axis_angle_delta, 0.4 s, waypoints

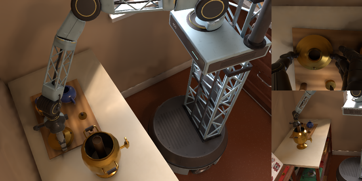R 851 49 826, 10 -1 -99, 11 -99 2, 127, tips 0 -84 174, 30 79 178, 0 66 180, -30 79 178. Camera 646 802 2077, -17 -56 -81, -94 34 -4

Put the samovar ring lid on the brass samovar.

position: 0.0 0.0 1.4; rotation: 0.98 0.14 -0.12 0.1; gripper: 11.2; thumb: 0.0 2.0 0.4; index: 0.0 0.0 0.0; middle: 0.0 -1.8 0.1; ring: 0.0 0.0 0.0
